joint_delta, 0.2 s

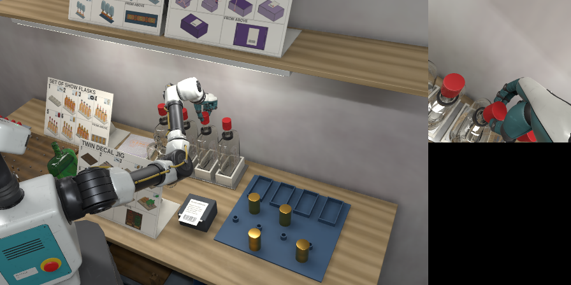R joints 37 47 68 20 -79 29, 501 -653 309, 0 1 -100, 67 -74 0, 27, tips 15 26 124, 24 68 125, 6 68 125, -10 40 61, -21 39 55. Torso joints 450. Base. Camera -814 -246 1328, 72 -24 -65, -38 -92 -8

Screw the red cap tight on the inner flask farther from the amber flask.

R583418406278425719485t503527490i498487496m500484494r500500498l500500498 B500500500
